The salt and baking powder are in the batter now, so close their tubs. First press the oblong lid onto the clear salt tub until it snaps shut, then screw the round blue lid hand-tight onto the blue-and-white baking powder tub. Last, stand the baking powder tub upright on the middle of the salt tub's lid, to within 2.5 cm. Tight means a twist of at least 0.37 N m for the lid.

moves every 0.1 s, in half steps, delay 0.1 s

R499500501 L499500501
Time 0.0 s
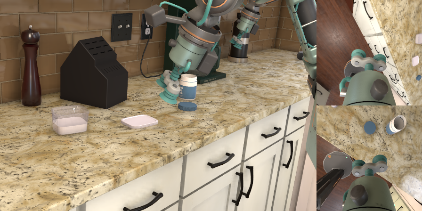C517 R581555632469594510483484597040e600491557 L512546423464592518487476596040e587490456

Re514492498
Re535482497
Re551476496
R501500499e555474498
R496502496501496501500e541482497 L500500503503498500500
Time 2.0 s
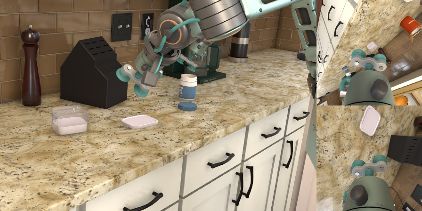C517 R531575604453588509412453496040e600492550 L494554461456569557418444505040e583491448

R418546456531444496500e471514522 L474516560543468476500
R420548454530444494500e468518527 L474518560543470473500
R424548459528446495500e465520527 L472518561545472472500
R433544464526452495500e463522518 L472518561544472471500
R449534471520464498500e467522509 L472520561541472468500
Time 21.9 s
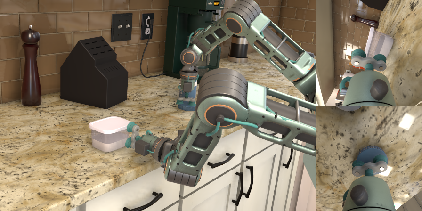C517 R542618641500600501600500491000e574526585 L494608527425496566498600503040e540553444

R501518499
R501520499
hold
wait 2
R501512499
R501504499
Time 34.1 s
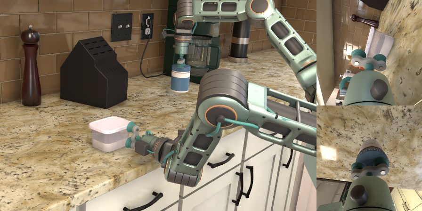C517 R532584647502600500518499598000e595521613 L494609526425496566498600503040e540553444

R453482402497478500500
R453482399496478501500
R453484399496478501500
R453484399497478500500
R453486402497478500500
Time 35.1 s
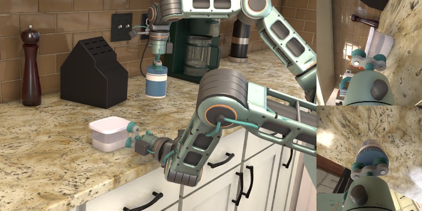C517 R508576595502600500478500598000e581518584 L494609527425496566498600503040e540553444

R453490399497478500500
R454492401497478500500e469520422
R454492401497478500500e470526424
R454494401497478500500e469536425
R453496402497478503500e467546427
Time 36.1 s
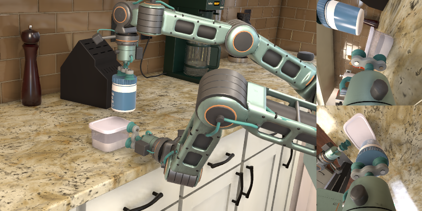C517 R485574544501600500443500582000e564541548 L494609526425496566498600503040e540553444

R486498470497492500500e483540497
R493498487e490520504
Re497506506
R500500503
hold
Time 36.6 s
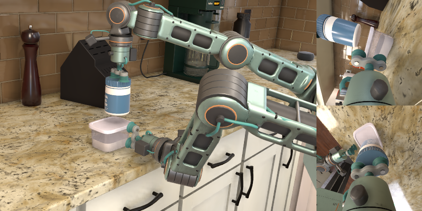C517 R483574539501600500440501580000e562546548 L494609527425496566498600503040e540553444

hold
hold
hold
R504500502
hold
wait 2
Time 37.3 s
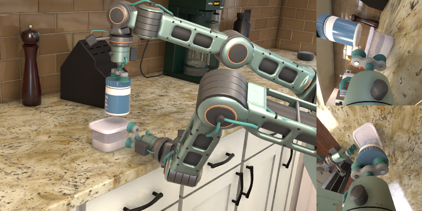C517 R483574540501600500440500580000e562546548 L494609527425496566498600503040e540553444

R501500501
hold
R500502500
R497506494e496508501
R493514487e493514501
R489520483e487524504
R491524484e489526502
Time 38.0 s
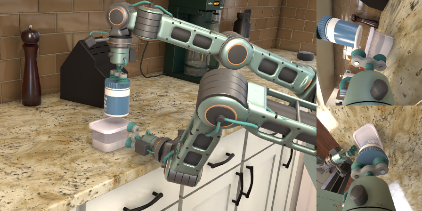C517 R482576538501600500440500580000e561548548 L494609527425496566498600503040e540553444

R493522490e493512504
R496520496e500498506
R500516500e503488506
R503512500499500499500e504484504
R503510500e504488504
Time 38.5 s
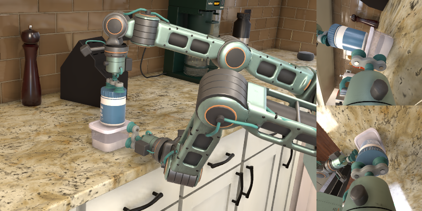C517 R481581536500600500440500580000e561548548 L494608527425496566498600503040e540553444

Re500496506
hold
hold
hold
R501510501499500496530 L499500501504500496500
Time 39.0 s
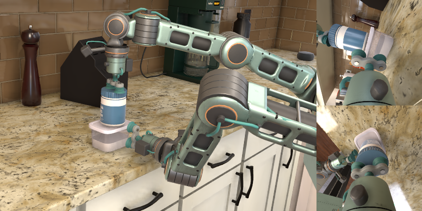C517 R481581536500600501440500580000e562547548 L494609526425496566497600503040e540554444

L499500501510500488500
L500500500519500479500
L500500500528500471500
R500502500 L497500500537502463500
R500496500 L497500500540500458500
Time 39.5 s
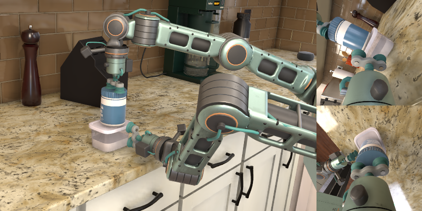C517 R481581536501600500440501580040e561548548 L494608527424499565518596523040e539556438

R499486501 L499500499541500456500
R500476503e494516508 L500498500543500455500
R504468502500500503500e506482503 L500500500544498456500
R510460502498500507500e524438497 L500498500544496456500
R525460504497500511500e550394495 L501498499543496458500
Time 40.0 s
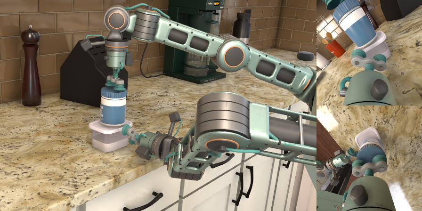C517 R481575536500600500440500580040e562545549 L494609527424504564550566556040e539562429

R539460507497500517500e570368508 L501496499541498459500
R555464512496502525500 L501500499541496459500
R567466514496500531500 L501500499543496458500
R576466514495500532500 L501498501540496460500
R576468511495500532500 L501498501535496465500
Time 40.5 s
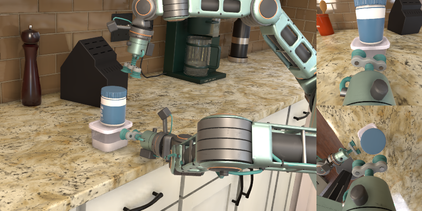C517 R495565539477597495442490581040e585511561 L494608527424509564564519574040e539569422

R569470510496500531500 L500498500527496473500
R562476508496500528500 L499500499516496482500
R546482506496500520500 L499500499509498492500
R528490504497500511500
R513496502
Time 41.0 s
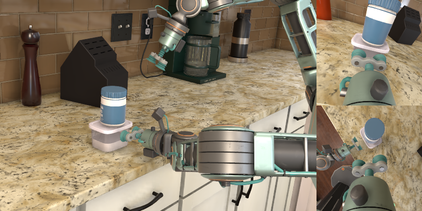C517 R510559541456589492445480581040e603500576 L494608527424511564564499577040e539572419

R503500500499500501500
hold
hold
hold
hold
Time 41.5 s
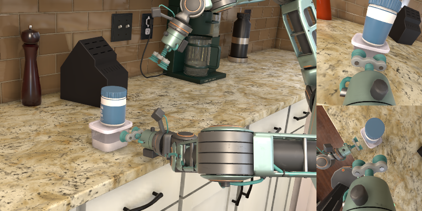C517 R510559541455589492445480581040e604500577 L494608527424511564564499577040e539572420

hold
R497500500
hold
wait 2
L498500504
L494502508
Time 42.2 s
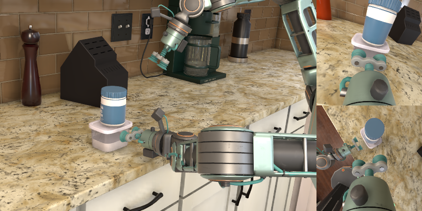C517 R510559541456589492445480581040e604500577 L494608527424511564564499577040e539572420

L490502515
L485502519
L481502523
L479502522500502500500
L479500522
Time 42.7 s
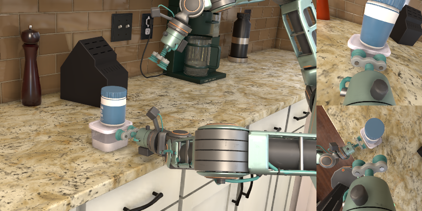C517 R510559541456589492445480581040e604500577 L490609532424511564564499576040e538573425

L477500519
L474498522
L469498523
L466498526
L464500528
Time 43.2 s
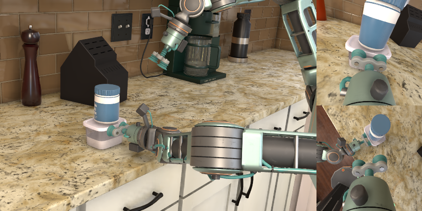C517 R510559541456589492445480581040e604500577 L482608538424510564565499576040e537574431

L461498528
L461498528
L461498528
L464498528
L462498530
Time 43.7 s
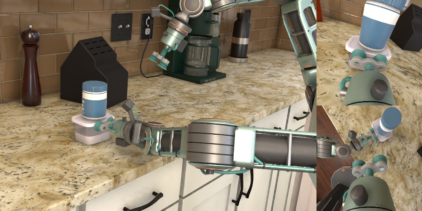C517 R510559541456589492445480581040e604500577 L472608545424510564565499576040e536576440

L461500528
L461500528
L461500528
L462498530
L464498528
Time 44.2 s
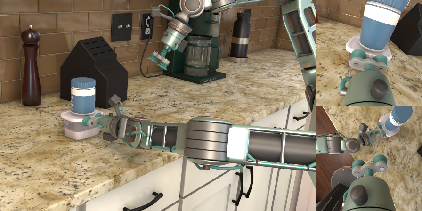C517 R510559541456589492445480581040e604500577 L462608553424510565565499576040e536579451

L468500524
L472500520
L480500513
L487500509
L493500504
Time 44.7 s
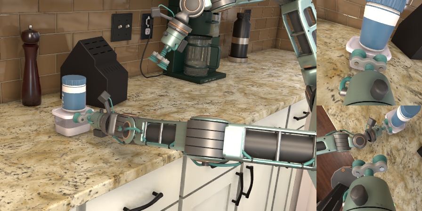C517 R510559541456589492445480581040e604500577 L456607557424510564565500576040e538581460

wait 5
L499500499
hold
hold
hold
L503500497
L507500493
L515500486
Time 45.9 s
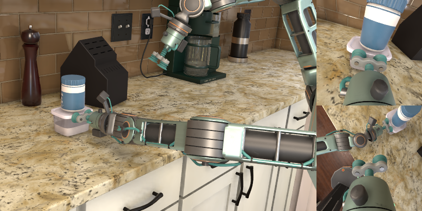C517 R510559541456589492445480581040e604500577 L456607557424510564565500576040e537581459

L523498481499500499500
L531494474493500501500
L534488472484502504500
L535482473472504505500e500440462
L535472473463506507500e504424469
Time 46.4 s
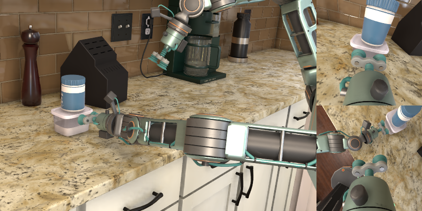C517 R510559541456589492445480581040e604500577 L463606551424514564565506576040e536573449

L535466473456510508500
L535464473452512509500
L534462472450514508500
L534464472450514508500
L534464472450516508500
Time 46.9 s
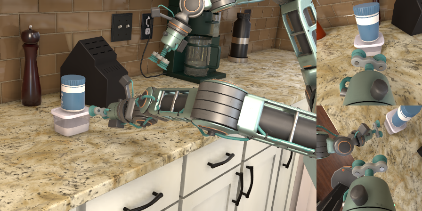C517 R510559541456589492445480581040e604500577 L472598543429534561570540559040e540552443

L535464473452520507500
L532466476456520505500
L528472480463518504500
L519480485473512503500
L510488490482508501500
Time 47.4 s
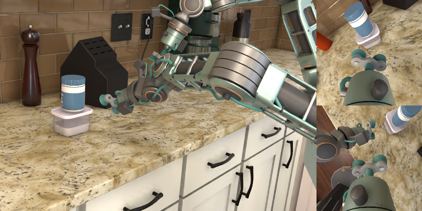C517 R510559541456589492445480581040e604500577 L480590537435552556573562528040e547536442

L504494496
hold
hold
hold
hold
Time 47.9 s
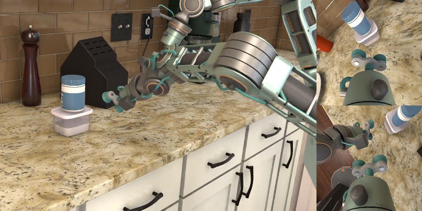C517 R510559541456589492445480581040e604500577 L480589536436555554574563522040e548535442

hold
hold
hold
hold
hold
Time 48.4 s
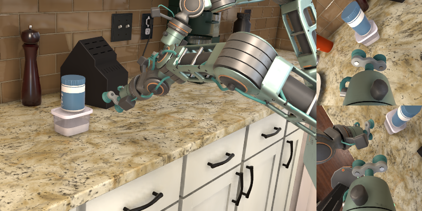C517 R510559541456589492445480581040e604500577 L481589536436555554574563523040e548535442

done
